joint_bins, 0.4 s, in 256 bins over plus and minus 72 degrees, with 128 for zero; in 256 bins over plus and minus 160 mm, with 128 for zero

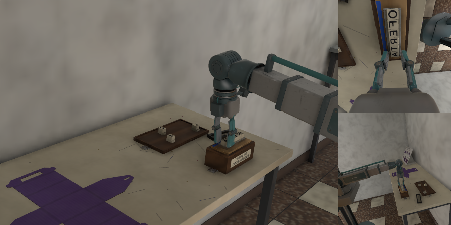R joints 3 95 91 74 -5 -99 86, 656 -49 91, -7 -8 -99, -100 0 7, 32. Torso joints 617. Base. Camera 19 989 659, 59 -71 -38, -75 -66 8

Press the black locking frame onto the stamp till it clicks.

128 128 128 128 128 128 128 143 128 128 128 128
